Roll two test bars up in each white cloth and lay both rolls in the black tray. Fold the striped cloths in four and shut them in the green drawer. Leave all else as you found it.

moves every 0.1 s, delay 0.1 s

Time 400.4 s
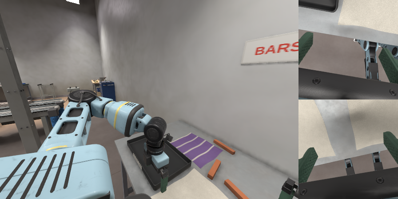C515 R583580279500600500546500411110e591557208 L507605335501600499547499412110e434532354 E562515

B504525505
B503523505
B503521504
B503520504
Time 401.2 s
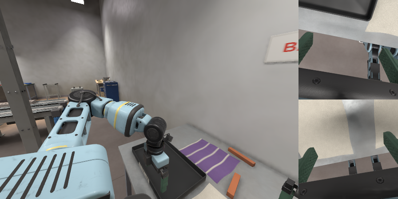C515 R583580279500600500546500411110e591557208 L507605335501600499547499412110e434532353 E562515

B502511502
B501509502
B501507502
B501505501
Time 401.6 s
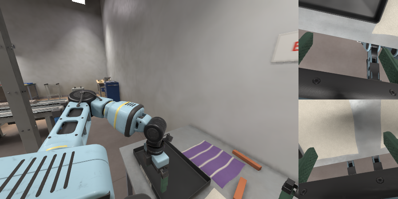C515 R583580279500600500546500411110e591557208 L507605335501600499547499412110e434532353 E562515

hold
B500501500
hold
hold
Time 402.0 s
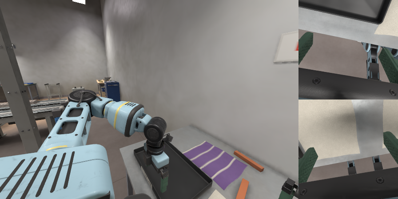C515 R583580279500600500546500411110e591557208 L507605335500600499547499412110e434532354 E562515

hold
hold
E498501
E484510
E457528
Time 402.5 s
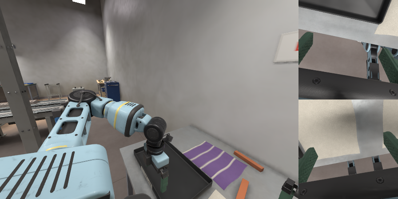C515 R583580279500600500547500412110e591557209 L507605335501600499547499412110e434532354 E562515

E423550
E391570
E369584
E358591
